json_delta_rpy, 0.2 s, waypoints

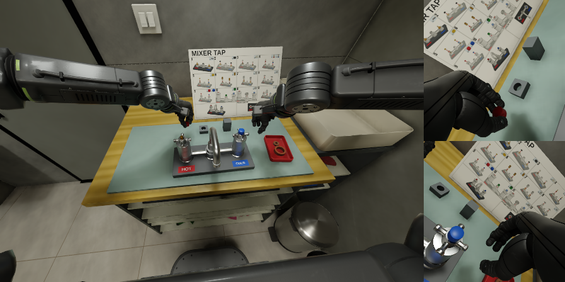R 447 -188 143, 0 0 -100, 100 -1 0, 20, tips 13 23 105, 20 56 105, 5 56 105, -8 34 55, -18 33 50. L 541 44 99, 1 0 -100, -89 46 -1, 11, tips 13 -27 105, 21 -49 106, 5 -51 106, -8 -33 50, -18 -33 45. Base. Head -6 48. Camera 132 -9 445, 67 -7 -74, -10 -99 0

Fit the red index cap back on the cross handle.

{"right": {"position": {"x": 0.0, "y": 0.1, "z": -0.1}, "rotation": {"roll": -0.3, "pitch": 0.3, "yaw": 0.3}, "thumb": {"thumb_x": 0.5, "thumb_y": 0.0, "thumb_z": 0.3}, "index": {"index_x": -0.1, "index_y": 0.5, "index_z": -0.2}, "middle": {"middle_x": 0.0, "middle_y": -0.2, "middle_z": -0.1}, "ring": {"ring_x": 0.0, "ring_y": 0.1, "ring_z": 0.2}, "little": {"little_x": 0.2, "little_y": 0.1, "little_z": -0.3}}, "left": {"position": {"x": -84.4, "y": 4.4, "z": 66.7}, "rotation": {"roll": 0.0, "pitch": 0.3, "yaw": -12.8}, "grip": 0.00, "thumb": {"thumb_x": 1.5, "thumb_y": -12.7, "thumb_z": -4.0}, "index": {"index_x": -1.2, "index_y": 5.6, "index_z": -2.1}, "middle": {"middle_x": -0.4, "middle_y": 5.4, "middle_z": -2.5}, "ring": {"ring_x": 0.0, "ring_y": 0.0, "ring_z": -1.6}, "little": {"little_x": 0.0, "little_y": -1.0, "little_z": -1.6}}}
